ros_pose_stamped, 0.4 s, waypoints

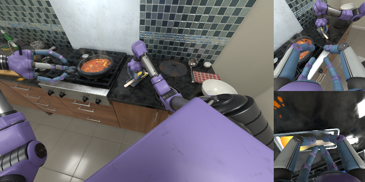R 634 -405 30, 8 8 -99, 55 83 11, 25, tips 0 -29 179, 31 -3 180, -2 16 181, -19 2 181. L 671 30 287, 2 -86 -50, -87 -26 41, 49, tips 0 35 179, 35 0 179, 0 -34 179, -35 0 179. Camera 84 -44 604, 54 -37 -76, -57 -82 0
right_pose: {position: {x: 0.6340, y: -0.4051, z: 0.0303}, orientation: {x: 0.288, y: 0.956, z: 0.050, w: 0.025}}
right_gripper: {position: 0.0252}
right_thumb: {thumb_x: 0.0000, thumb_y: -0.0292, thumb_z: 0.1794}
right_index: {index_x: 0.0312, index_y: -0.0033, index_z: 0.1804}
right_middle: {middle_x: -0.0016, middle_y: 0.0156, middle_z: 0.1808}
right_ring: {ring_x: -0.0185, ring_y: 0.0015, ring_z: 0.1814}
left_pose: {position: {x: 0.6707, y: 0.0296, z: 0.2873}, orientation: {x: 0.749, y: -0.436, z: 0.259, w: 0.426}}
left_gripper: {position: 0.0494}
left_thumb: {thumb_x: 0.0000, thumb_y: 0.0347, thumb_z: 0.1787}
left_index: {index_x: 0.0348, index_y: 0.0002, index_z: 0.1791}
left_middle: {middle_x: -0.0002, middle_y: -0.0344, middle_z: 0.1786}
left_ring: {ring_x: -0.0348, ring_y: -0.0001, ring_z: 0.1790}

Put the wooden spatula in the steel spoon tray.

right_pose: {position: {x: 0.6340, y: -0.4049, z: 0.0242}, orientation: {x: 0.288, y: 0.957, z: 0.043, w: 0.022}}
right_gripper: {position: 0.0103}
right_thumb: {thumb_x: 0.0000, thumb_y: -0.0242, thumb_z: 0.1773}
right_index: {index_x: 0.0212, index_y: 0.0003, index_z: 0.1764}
right_middle: {middle_x: -0.0001, middle_y: 0.0049, middle_z: 0.1754}
right_ring: {ring_x: -0.0060, ring_y: -0.0002, ring_z: 0.1750}
left_pose: {position: {x: 0.6705, y: 0.0294, z: 0.2876}, orientation: {x: 0.749, y: -0.436, z: 0.259, w: 0.426}}
left_gripper: {position: 0.0498}
left_thumb: {thumb_x: 0.0000, thumb_y: 0.0348, thumb_z: 0.1787}
left_index: {index_x: 0.0352, index_y: 0.0002, index_z: 0.1791}
left_middle: {middle_x: -0.0002, middle_y: -0.0348, middle_z: 0.1794}
left_ring: {ring_x: -0.0349, ring_y: -0.0001, ring_z: 0.1789}
